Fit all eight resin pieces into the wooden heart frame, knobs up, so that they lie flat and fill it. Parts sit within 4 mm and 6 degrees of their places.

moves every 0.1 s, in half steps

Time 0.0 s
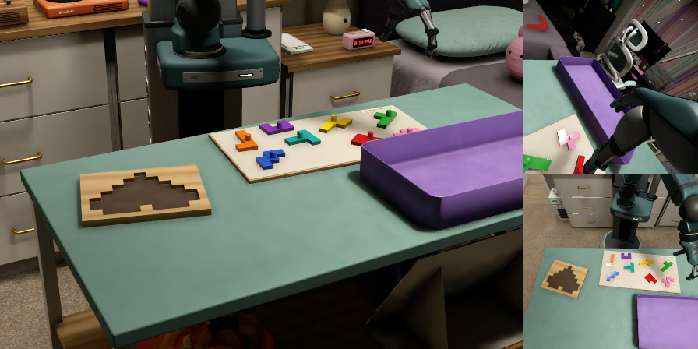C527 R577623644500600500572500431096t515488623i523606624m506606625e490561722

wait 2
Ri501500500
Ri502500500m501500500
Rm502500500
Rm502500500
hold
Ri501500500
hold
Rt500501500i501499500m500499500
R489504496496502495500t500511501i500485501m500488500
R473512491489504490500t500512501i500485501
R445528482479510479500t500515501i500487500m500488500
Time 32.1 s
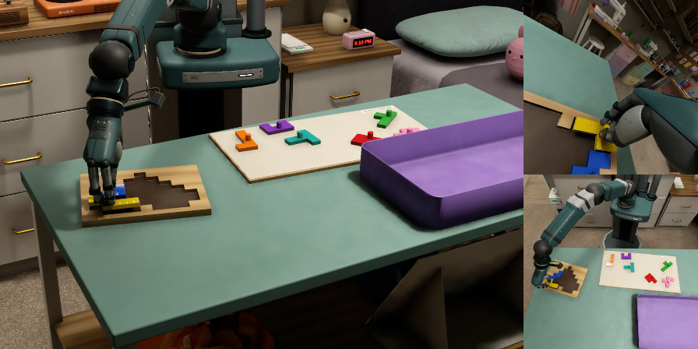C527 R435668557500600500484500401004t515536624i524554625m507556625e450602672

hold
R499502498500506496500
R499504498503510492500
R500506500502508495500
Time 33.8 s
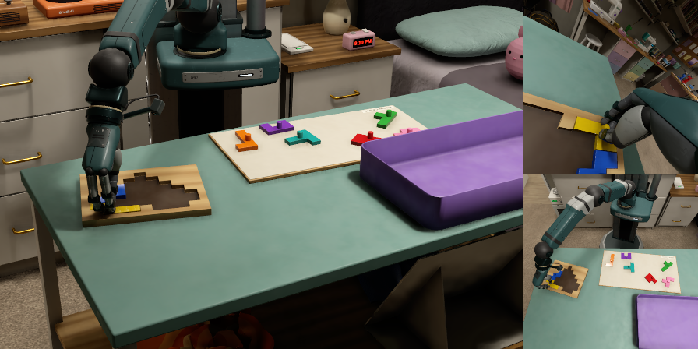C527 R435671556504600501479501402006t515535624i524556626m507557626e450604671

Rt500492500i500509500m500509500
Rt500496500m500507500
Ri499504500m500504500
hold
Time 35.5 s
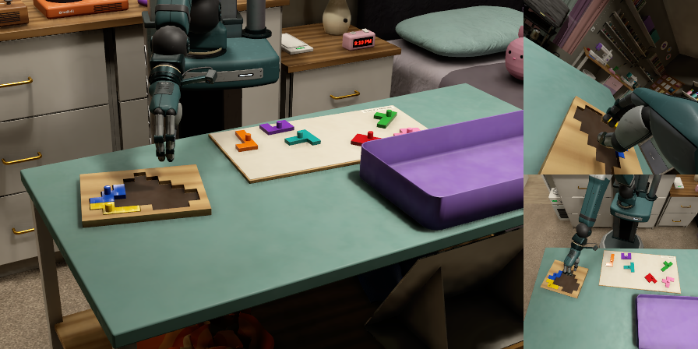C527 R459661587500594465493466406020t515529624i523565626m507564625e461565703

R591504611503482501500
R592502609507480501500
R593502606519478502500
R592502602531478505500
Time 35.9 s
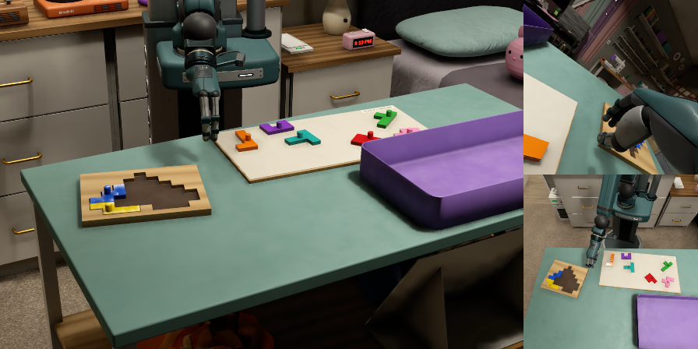C527 R480661614504595470509470405020t515529624i523565626m507564625e465557719

R586500592541478507500
R575500577542480509500
R555500554534484506500
R535500532522490505500
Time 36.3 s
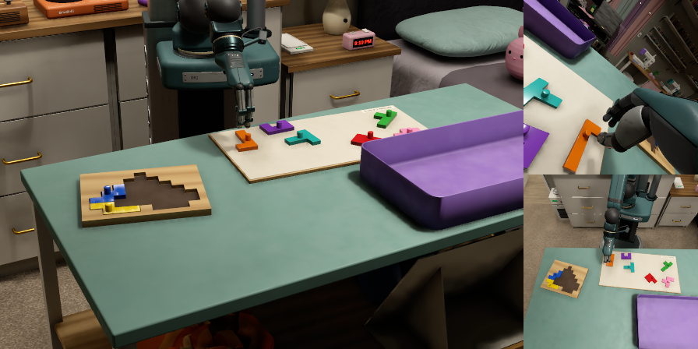C527 R493661631501600495523495403020t515529624i523565626m507564625e467555728

R520500513
hold
hold
hold
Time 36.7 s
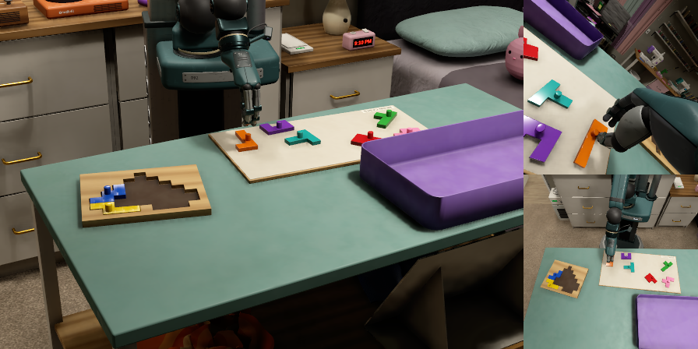C527 R496661633500600500525500403020t515529624i523565626m507564625e468555728

R503520501
R503536501
R502540499502500499500
R500532500t500503500i500497500m500497500
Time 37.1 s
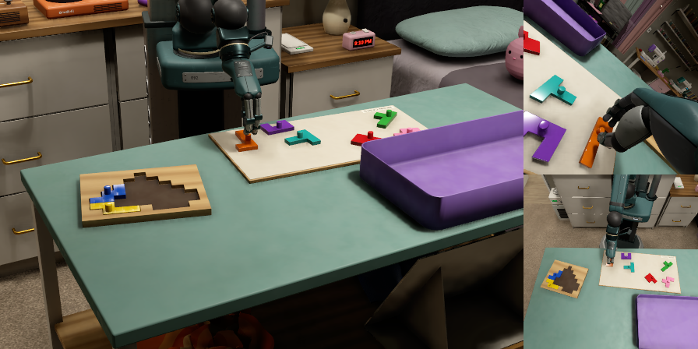C527 R496667633500600500525500403020t515529624i523565626m507564625e469556724

R500522500i500497499m500498499
R500516500t500504500i500494500m500495500
R500508500t500504500i500494500m500495500
hold
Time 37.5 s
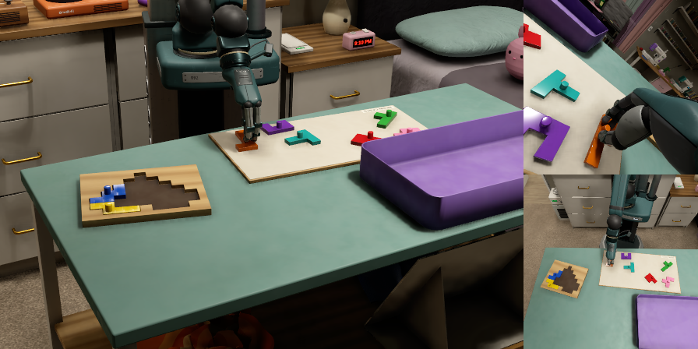C527 R496670633500600500525500403011t515533624i524560626m507560625e469557721

Rt500503500i500494500m500495500
Rt500504500i500494500m500495500
Rt500499500i500494500m500499500
Rt500503499i500499499m499498499
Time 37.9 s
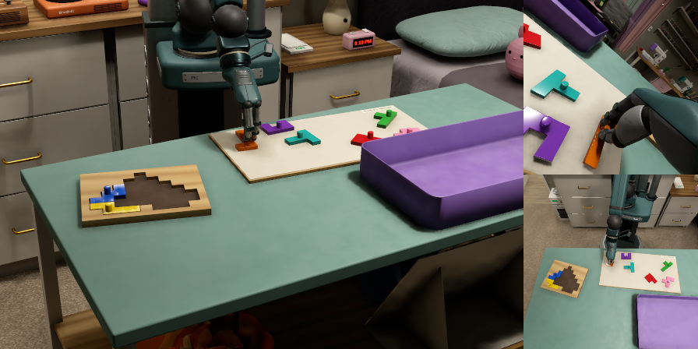C527 R496670633500600500525500403006t516534625i524554626m507556626e469557721

Rt500507498i499498498m499497498
R500498500t500507498i500500498
R500484500i500498499m500496498
R500468500
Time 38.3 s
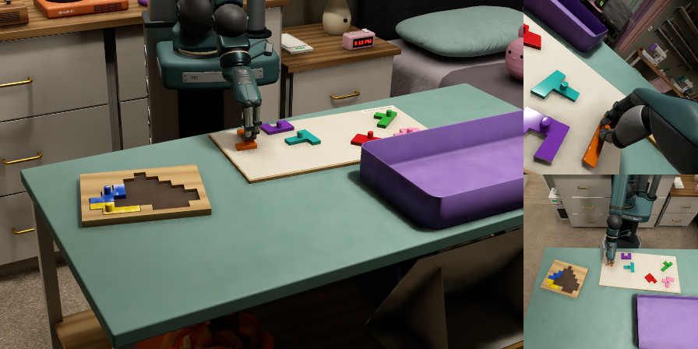C527 R496670633500600501525501403005t516536624i524554625m506556626e469556722

R505448497501492506500
R512436492505478515500
R523446487509458529500
R532468484514440538500
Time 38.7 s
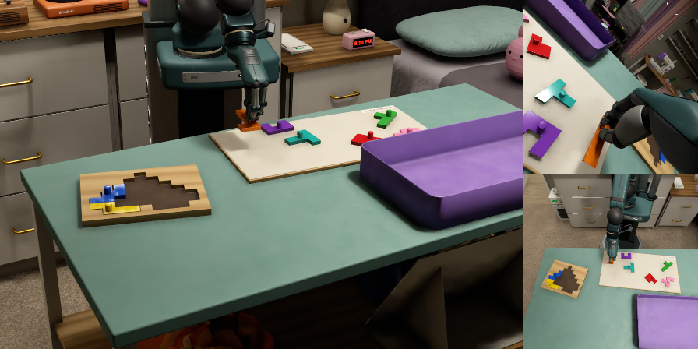C527 R498658632488599503540507409004t516536624i524553625m506556625e469555726

R538488482516426543500
R541498480518418542500
R540502483519414540500
R539502484520412537500t500507498
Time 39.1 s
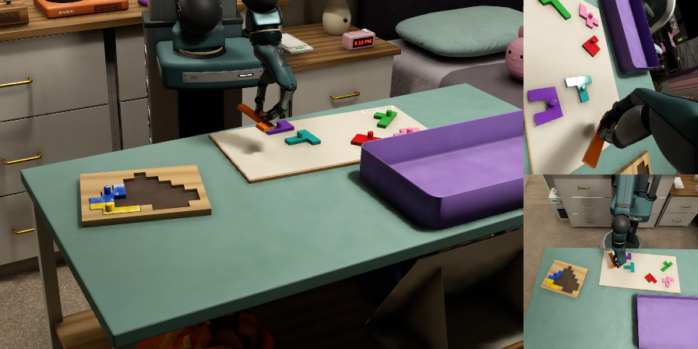C527 R504656628460592500574532441004t516536624i524553625m507556625e475560715

R540502485520410532500i499497499m500495498
R537504484521410530500t500508498
R533504486521414525500
R529506486523418520500
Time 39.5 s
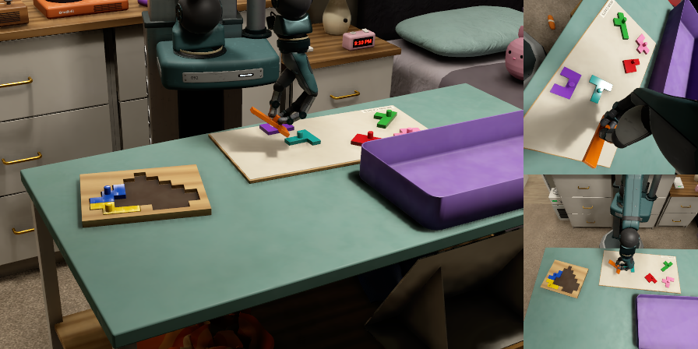C527 R512656624445581478581557510004t516536624i524553625m507556626e483567704

R521518488518436514500
R515530490513454509500
R507530497506476504500
R502522499503492501500t500506498i499498499
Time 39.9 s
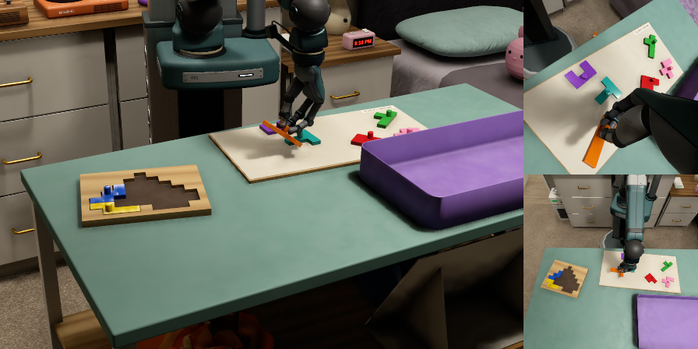C527 R516661621449580467567560543004t516536624i524553625m507556626e488573698

R500512500t500505498m499496498
R500504500500500500500
Ri500499500
hold
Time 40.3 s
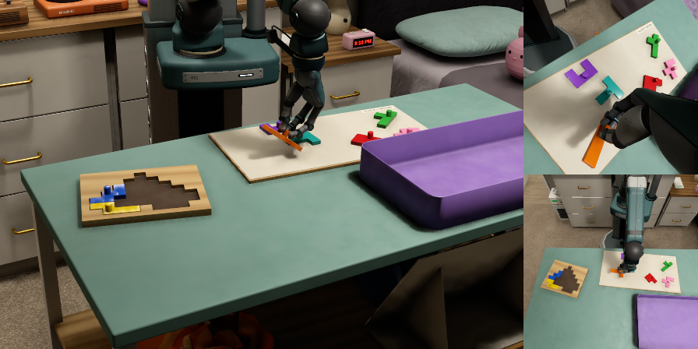C527 R516663621450580467567560544004t516536624i524554625m506556625e488574698

R499500498500498500500
R496506502500490500500
R494514505500482500500
R494516505
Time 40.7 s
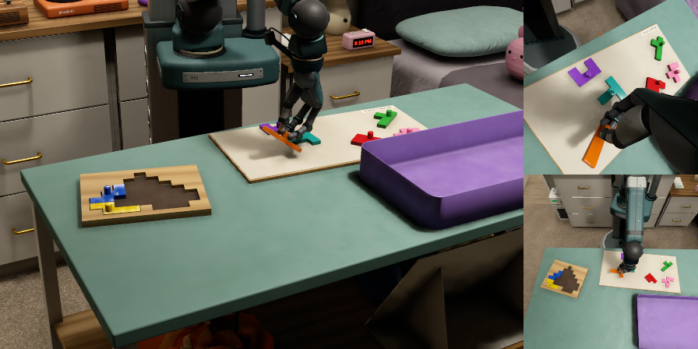C527 R516664622452580464564560548004t516536624i524554625m506556625e488574698

R496514502500496500500
R496510495
R492508493
R490508494500502500500
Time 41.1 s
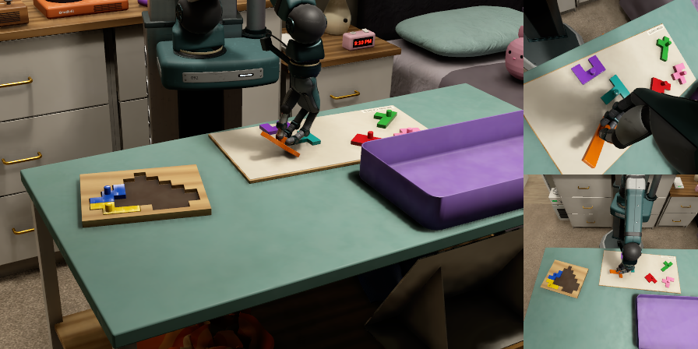C527 R514667621453580463563560550004t516536624i524554625m506556625e487574697

R490508494
R490510494500502500500
R490512494500504500500t500505499m500497499
R491514495t500503499m500499500
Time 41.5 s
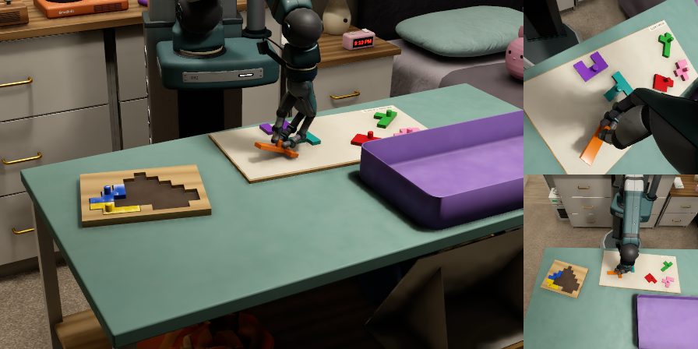C527 R513669620452580464564560548005t516533624i524552625m506556625e487575696

R491514495t500501499i500503500m500501500
R494510496t500499499i500505500m500504500
Rt500495500i500507501m500507501
R497494499t500494501i500510501m500512502
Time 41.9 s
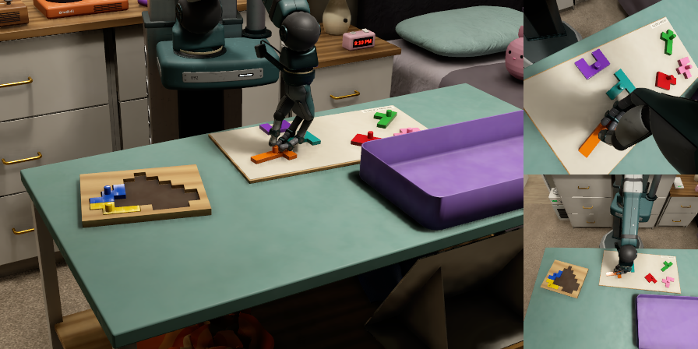C527 R512670619452580464564560548008t516532624i524556625m506555623e487575695

R499482498500502500500t499497500m500514502
R500470500497508499500m501512502
R500464500494518496500m501504500
R502474499488538493500m500498500
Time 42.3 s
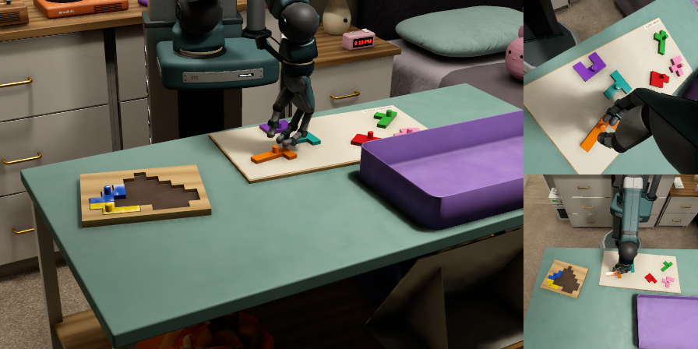C527 R511665619450580466568560542022t515529624i524564626m507568626e486573697

R503490496483556488500m500496500
R500498496481570485500t500500501
R500498496481576478500
R500498496479580475500
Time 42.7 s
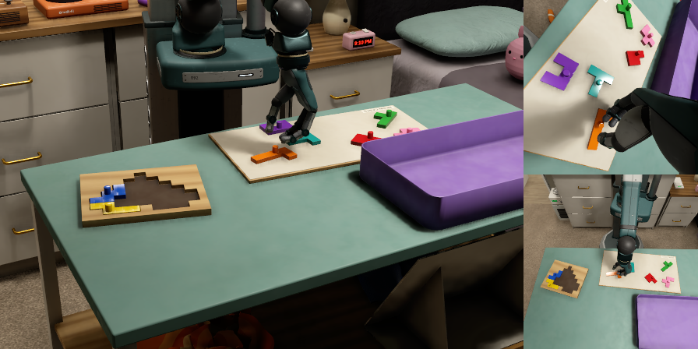C527 R511663619446582481584554497020t515529624i524564626m507565626e483569701

R498496496482580471500
R496496497483578468500
R496498497483578464500
R496498497484576461500
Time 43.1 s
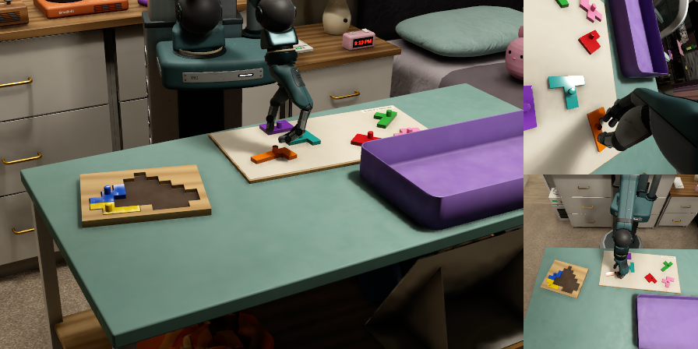C527 R511663619461592498576531442020t515529625i524564626m507564626e479565707

R495496498486574458500
R493498499488568457500
R491498500490558460500
R494500501492542470500
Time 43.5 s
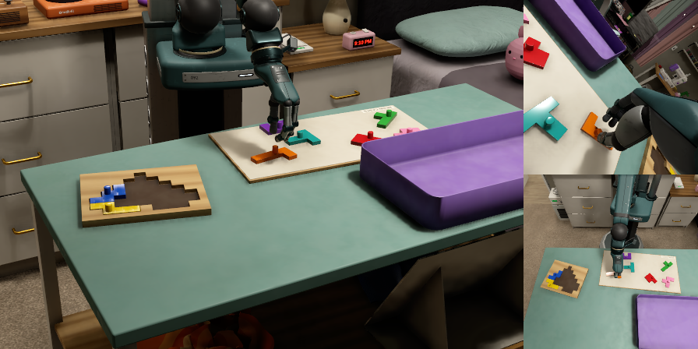C527 R511663619487599502547508412020t515529625i524564626m507564626e475561712

R496500500495526480500
R498500501497512490500
hold
hold
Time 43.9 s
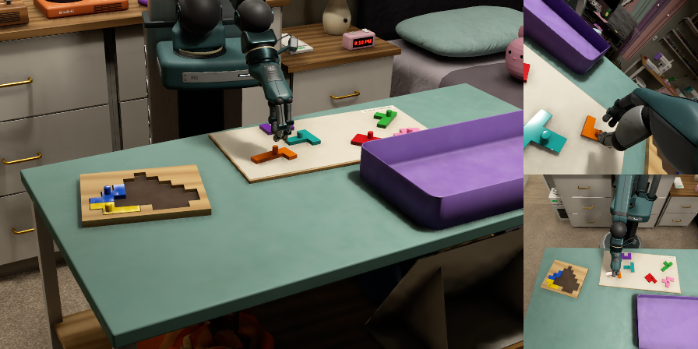C527 R511663619500600500532500405020t515529625i524564626m507564626e474560714

hold
R496514497
R494528496
R494532496
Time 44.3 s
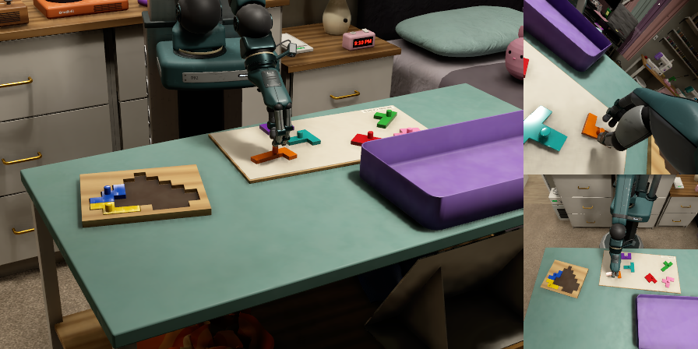C527 R510667618500600500532500405020t515529625i524564626m507564626e475561712

R495528498500500500500t500502500i500499500m500499500
R497520499t501506499i500497499m500497499
R500512500t500506500i500494500m500495500
R500506500t500505500m500495500
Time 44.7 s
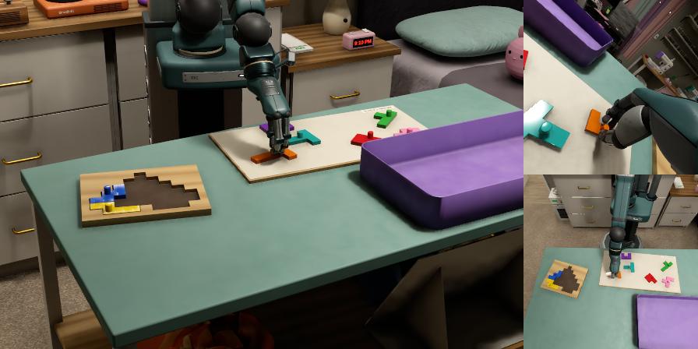C527 R510670618500600500532500405013t515534624i524561625m507562625e475563710

Rt500504500i500496500m500495500
Rt500505500i500494500m500494500
Rt500501500i500494500m500494500
Rt500502499i500499499m500499499
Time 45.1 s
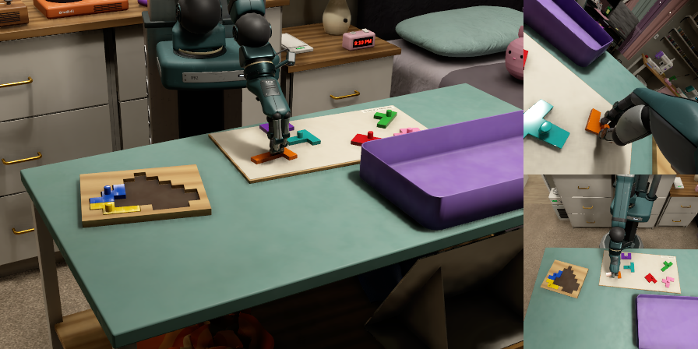C527 R510670618500600500532500405006t515535625i524556626m507556626e475563709

Rt500506497i499499498m500498498
Rt501511496i499498498
R500498500t501509497m499497498
R500486500
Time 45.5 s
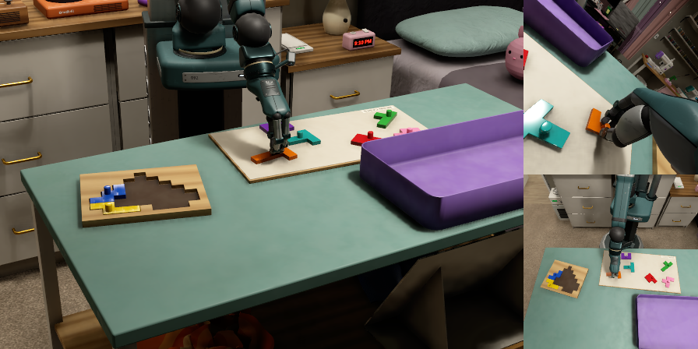C527 R510670618500600500532500405004t515538624i524557625m506557625e475563709

R497472499i499496499m499496498
R489458490500502500500
R476452478500506500500
R451464457500512500500
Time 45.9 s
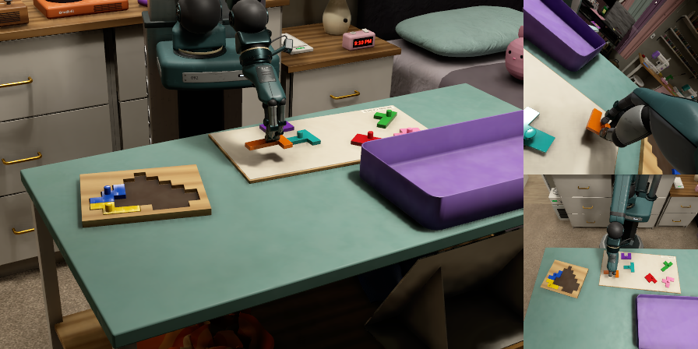C527 R506661615500600500529500404004t515538624i524557625m506557625e474561712

R426482438501518502500
R408494420501520502500
R397498412500522500500
R391500408498522501500
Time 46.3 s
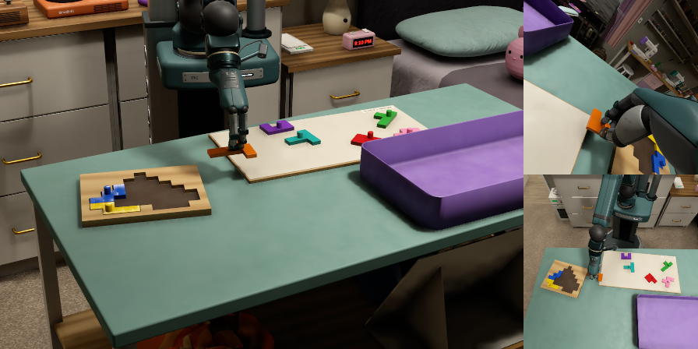C527 R490660600500600501516501401004t515538624i524557625m506557625e470565704

R389502407498520501500
R389502409499518503500
R390500411498518501500
R394502414498516501500
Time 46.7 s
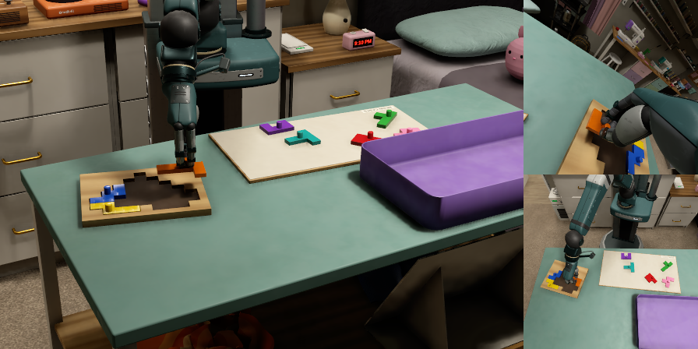C527 R465660578499600501501501400004t515538624i524557625m506557625e463575691

R401508419498514501500
R423522437498512501500t500506499
R446532457498508501500
R472530478
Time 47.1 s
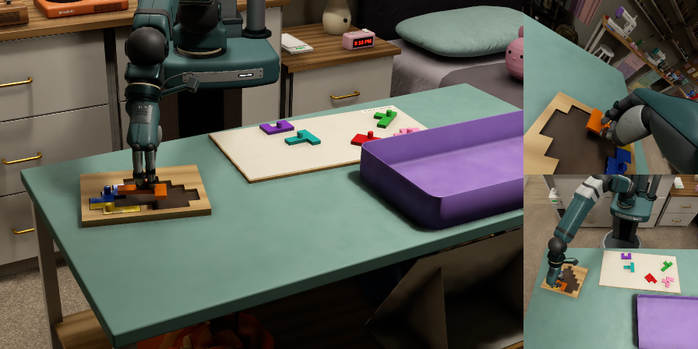C527 R451665566499600501493501400004t515538624i524557625m506557625e457587680

R488522493
R497512499
hold
hold
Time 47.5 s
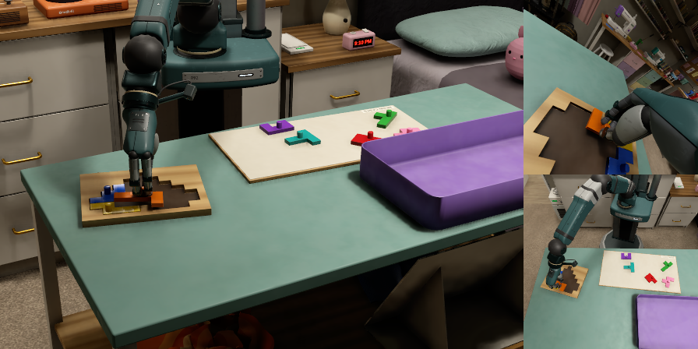C527 R450667565499600500493500400004t515538624i524557625m506557625e456589679

hold
R501496502501490506500
R504496505503482512500
R504500503
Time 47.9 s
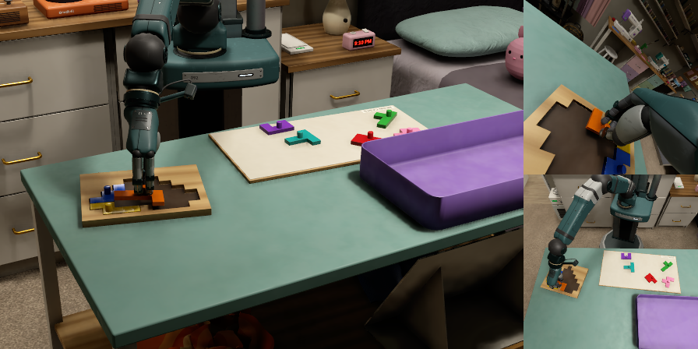C527 R451667566493600501501501400004t515538624i524557625m506557625e457589679

R501504502502496504500
R500508500
R500508500
R500508500500500500500
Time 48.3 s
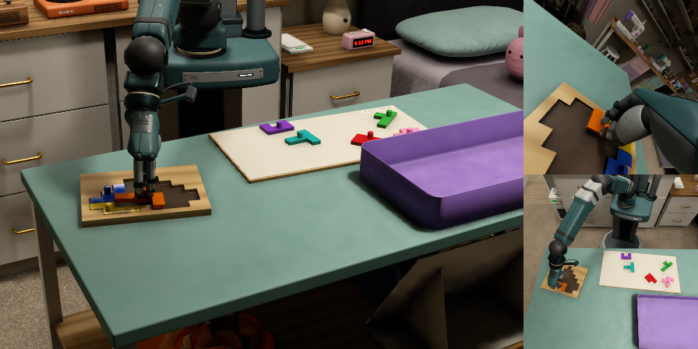C527 R451668566493600501502502400004t515538624i524557625m506557625e457590678

R500508500
R500508500
R500508500
R500508500
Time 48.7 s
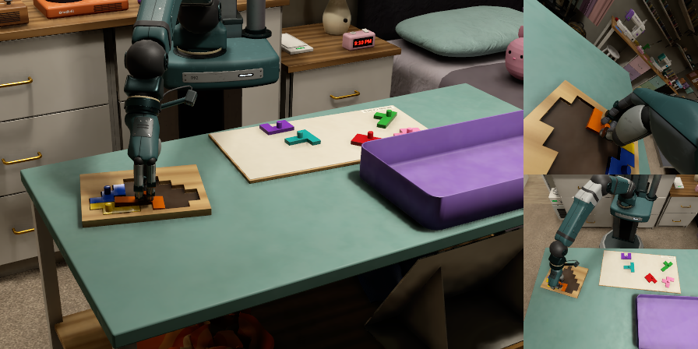C527 R451670566493600502502502400004t515538624i524557625m506557625e457590678

R500508500t499507497i499496498m501497499
hold
hold
hold
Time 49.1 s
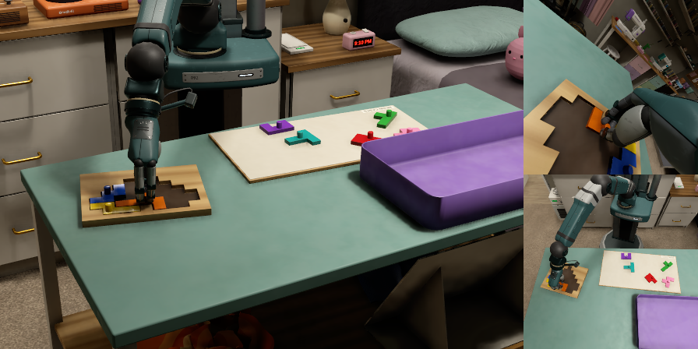C527 R451671566493600502502502400004t515538624i524556625m507557625e457591678

hold
R498500501t500503499i500498499m500499499
R497500499t500500501i500500501m499500500
Rt500498500i500502500m500502500
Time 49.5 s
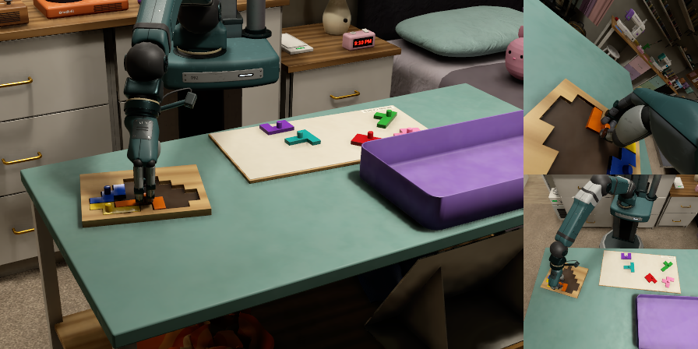C527 R450671566493600501502502400006t515536625i524557625m506558625e457591678

R500496500t500496500i500504500m500504500
R500488500t500494500i500507500m501507500
R501476502t500494500i500507500m500506500
R510462511496500500500i500504500
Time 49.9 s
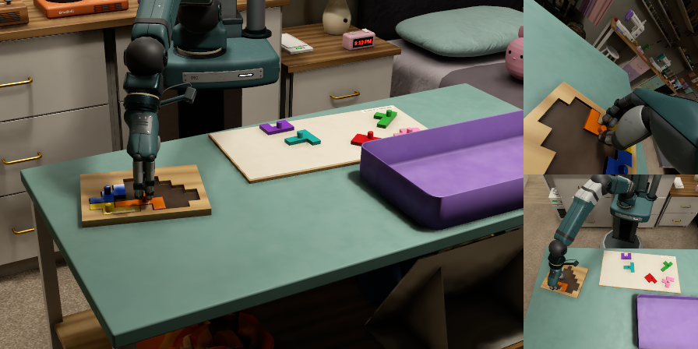C527 R451668566493600501502501400019t515531624i524564625m507564625e457590678

R522454523487498500500i500501500m499501500
R544466545476496501500
R564484569467492500500
R583494589462490499500
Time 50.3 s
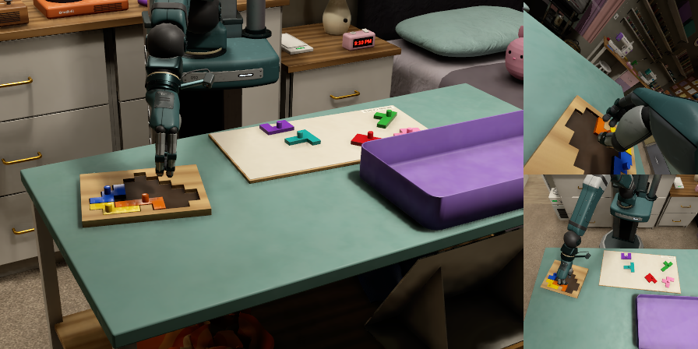C527 R461661577493598480506481402020t515530624i524564625m506565625e460575690

R594500599465488497500
R599504599479486497500
R599504594491484495500
R599502594498484496500
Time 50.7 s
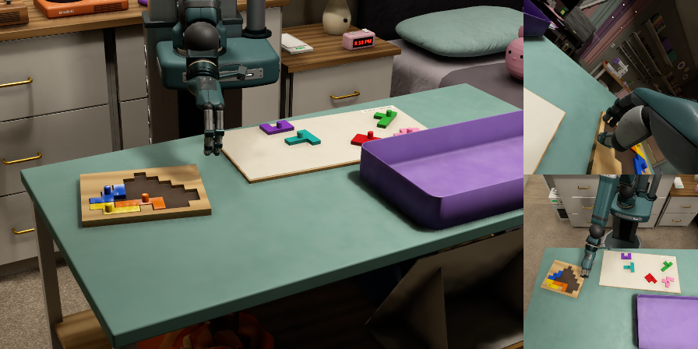C527 R481661597499594465515466407020t515529624i524564625m506565625e466564705

R601502594502482495500
R602502593505480496500
R602502591508478498500
R602500591518478500500
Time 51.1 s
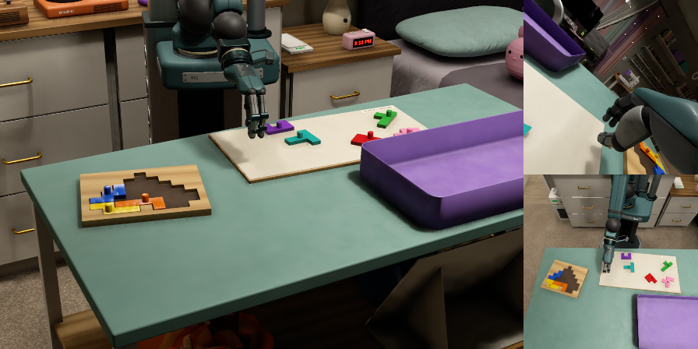C527 R502661617506595469528469409020t515529624i524564625m506565625e470558717

R603500590529478504500
R599500581537478507500
R589500570539480512500
R566500550532486511500
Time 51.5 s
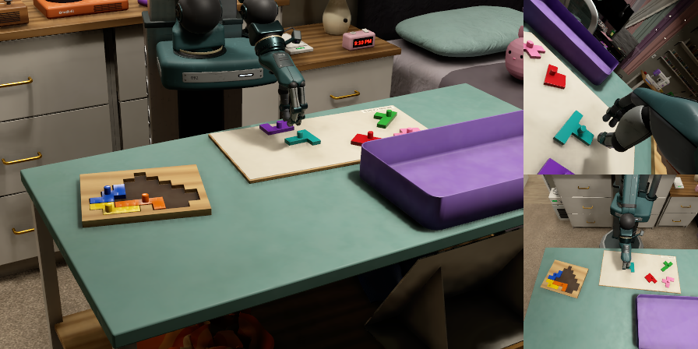C527 R519661634502600493543493410020t515529624i524564625m506565625e473556725

R544500532521492507500
R524500517511496504500
hold
hold
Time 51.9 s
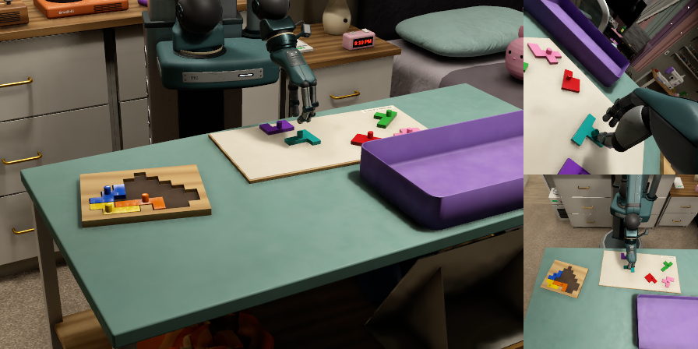C527 R523661637500600500545500411020t515529624i524564625m506565625e475556725

hold
R504520498
R503536496
R501540497
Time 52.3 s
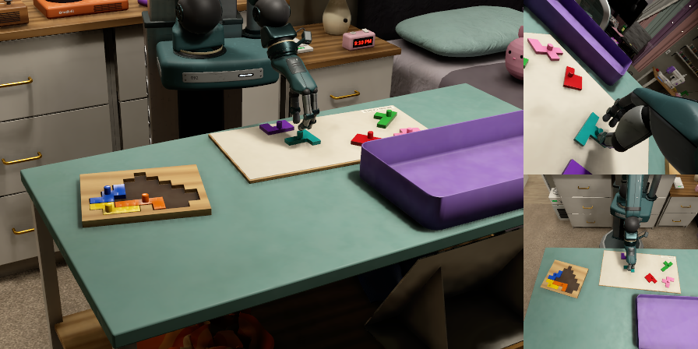C527 R524666637500600500546500411020t515529624i524564625m506565625e476557722

R500532500t500501500
R500522500t501504499i500499499m500498499
R502516499t500505500i500496500m500496500
R500508500m500496500
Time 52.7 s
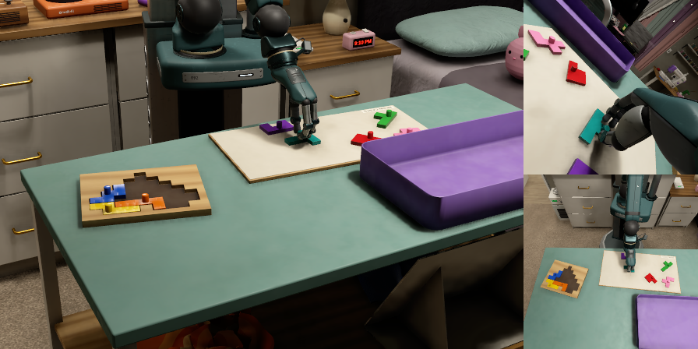C527 R524670637500600500546500411016t515532624i524563625m506563625e478559719

Rm500496501
Rt500503500i500496500m500496500
Rt500504500i500496500m500495500
Rt500504500i500495500m500495500
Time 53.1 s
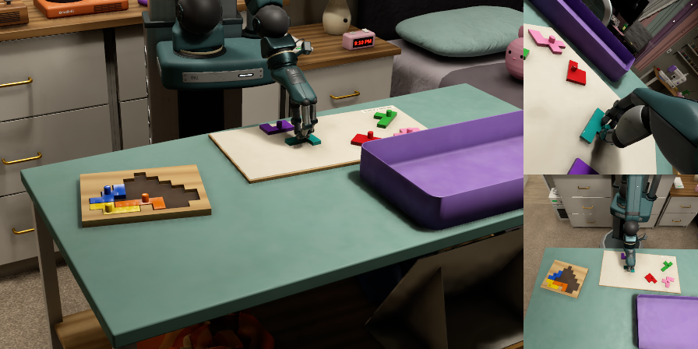C527 R524671637500600500546500411008t515535624i524558625m506558625e478559719

Rt500499500i500495500m501500500
Ri500495500m500500499
Ri500495500
Rt500506499i499500499m500497499
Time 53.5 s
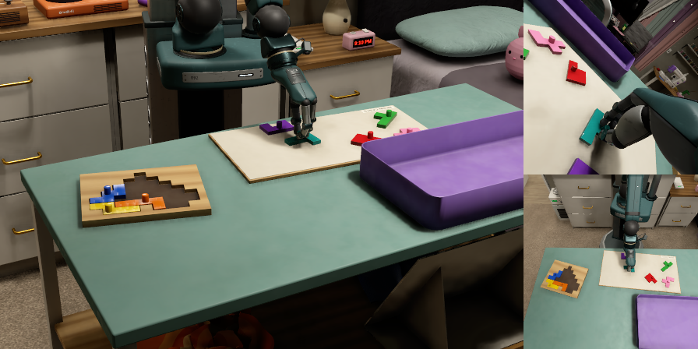C527 R524671637500600500546500411006t515534625i524553626m506558625e478559719

Rt501509498i499500499m500496499
Rt501506499
R500498500i499498499
R500486500t500505499i499497499
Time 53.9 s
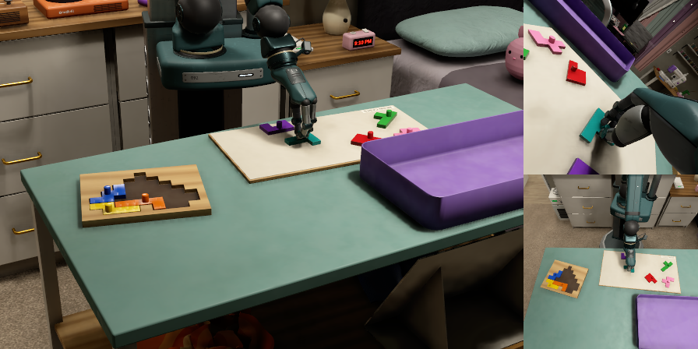C527 R524670637500600500546500411005t516536625i524555625m506557625e478559719

R499472498502502499500m500496499
R494452496505508497500t500506498
R487442491511518495500
R473452482521538488500
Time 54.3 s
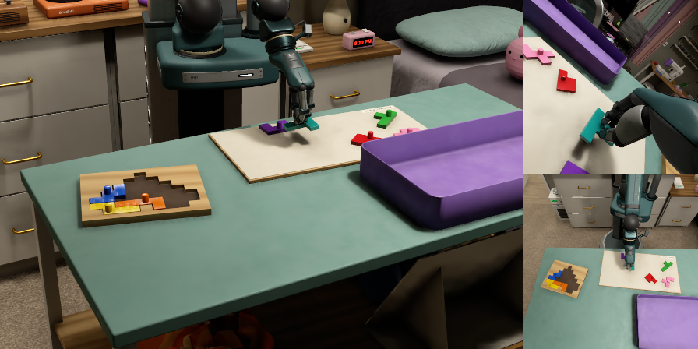C527 R522660636504600505537504407004t516536624i523555625m507557626e475557723

R461470474529556482500m499496498
R450486466536572478500t499506498
R443496465538582477500
R439502465536586478500t499507498m500496498
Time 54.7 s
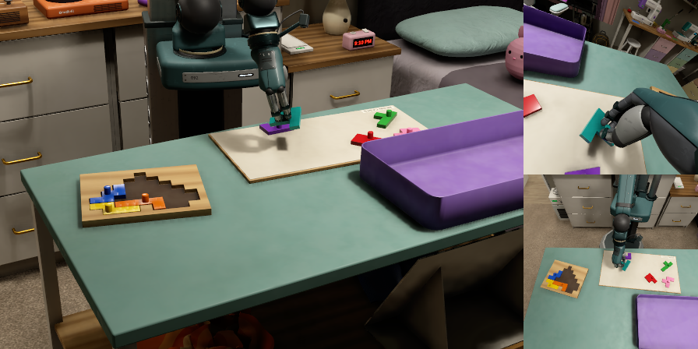C527 R514657631524595522493524403004t515536624i523554625m506556625e473558720

R438504468535588481500i500497499m500495498
R441506469532584484500t500508498
R447510472530576488500
R459522480521560492500
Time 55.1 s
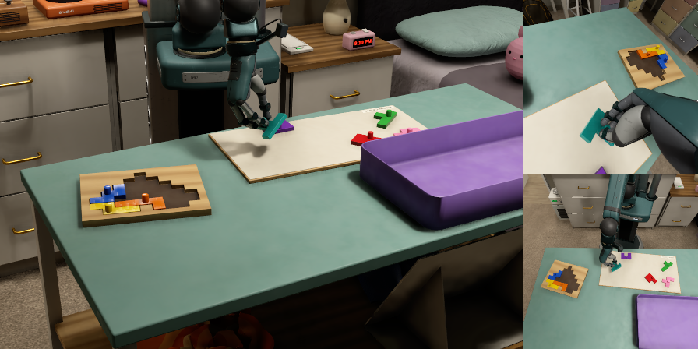C527 R503659623551584520441551437004t515537624i524554625m506557626e472561712

R472532487513542496500
R483530493505522497500
R494522496502506499500
R497512499
